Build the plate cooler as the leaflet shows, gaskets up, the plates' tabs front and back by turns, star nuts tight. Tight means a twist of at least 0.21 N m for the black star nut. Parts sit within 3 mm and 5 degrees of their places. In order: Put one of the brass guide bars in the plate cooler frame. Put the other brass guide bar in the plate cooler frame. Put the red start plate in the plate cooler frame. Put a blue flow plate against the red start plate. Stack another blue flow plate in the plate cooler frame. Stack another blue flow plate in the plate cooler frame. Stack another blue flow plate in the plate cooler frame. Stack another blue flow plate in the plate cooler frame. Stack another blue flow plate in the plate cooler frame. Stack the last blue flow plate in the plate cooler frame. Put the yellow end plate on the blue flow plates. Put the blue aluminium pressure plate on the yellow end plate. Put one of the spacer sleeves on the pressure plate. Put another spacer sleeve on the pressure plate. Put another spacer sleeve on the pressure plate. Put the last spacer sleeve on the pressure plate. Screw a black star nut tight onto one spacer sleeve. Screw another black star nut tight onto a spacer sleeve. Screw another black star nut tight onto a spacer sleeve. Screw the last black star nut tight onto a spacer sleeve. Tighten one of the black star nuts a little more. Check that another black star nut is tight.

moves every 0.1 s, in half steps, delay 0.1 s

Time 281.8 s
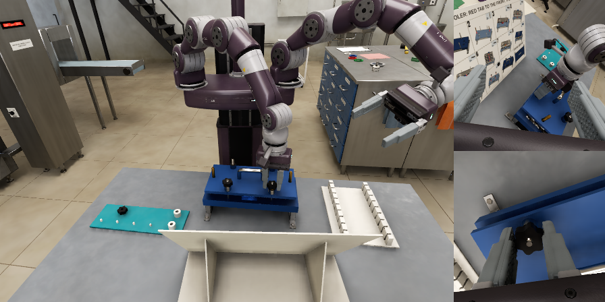C531 R528629406499600500404499529031e500523448 L578569385411541479466472590093e595511446

R499498501500622497500
R499498501499622496500
R499498501497622497500
R499498501499622499500
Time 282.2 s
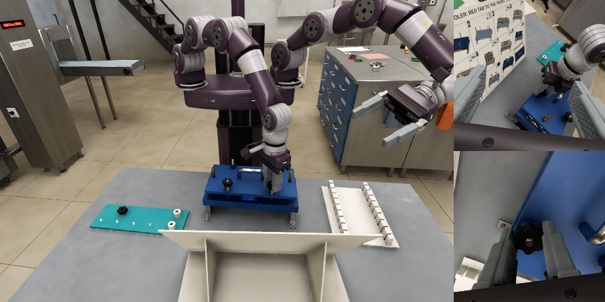C531 R528629406500600500462500592031e500523448 L578569385411541479466472590093e595511446

R499498501499622499500
R499498501499622499500
R499498501499622499500
R499498501500622497500
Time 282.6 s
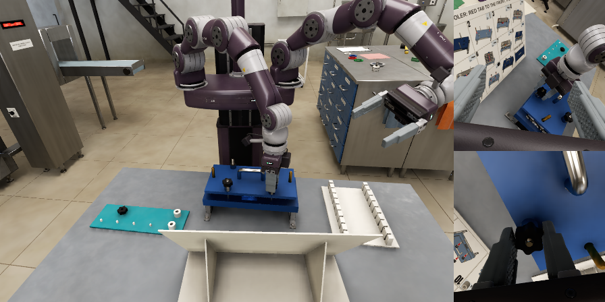C531 R528629406500600500536500593031e500523448 L578569385411541479466472590093e595511446

R499498501500622497500
R499498501500620497500
R499498501500620497500
R499496501499622496500
